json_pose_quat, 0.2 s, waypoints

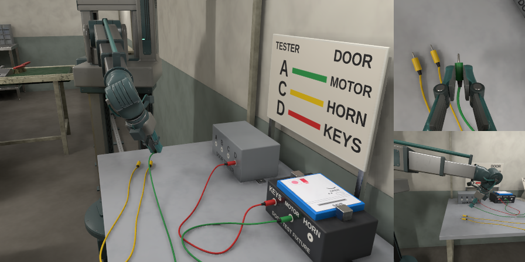R 603 296 87, -45 27 -85, 25 95 17, 11. Base. Camera 1536 464 487, -94 -4 -35, -4 100 0
{"arm": {"position": [0.603, 0.296, 0.087], "rotation": [0.247, -0.102, -0.957, -0.114], "gripper": 0.011}, "base": [0.000, 0.000, 0.000]}

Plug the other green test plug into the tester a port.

{"arm": {"position": [0.580, 0.324, 0.088], "rotation": [0.228, -0.195, -0.940, -0.161], "gripper": 0.000}, "base": [0.000, 0.000, -0.001]}
